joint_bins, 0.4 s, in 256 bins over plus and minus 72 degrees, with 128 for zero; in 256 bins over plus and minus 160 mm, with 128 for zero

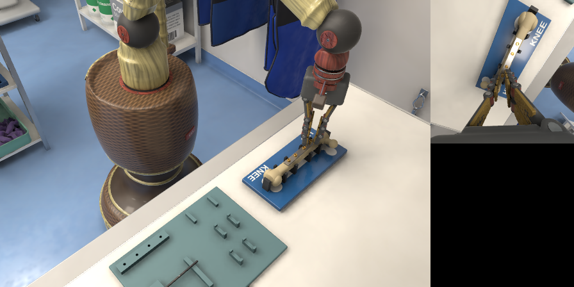R joints 12 16 22 78 0 63 -111, 646 -131 80, 0 0 -100, -99 -16 0, 13. Torso joints 46. Base. Camera 757 -825 730, -34 61 -72, 88 48 0

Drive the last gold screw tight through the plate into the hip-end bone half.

128 128 128 128 128 128 128 0 128 128 128 128
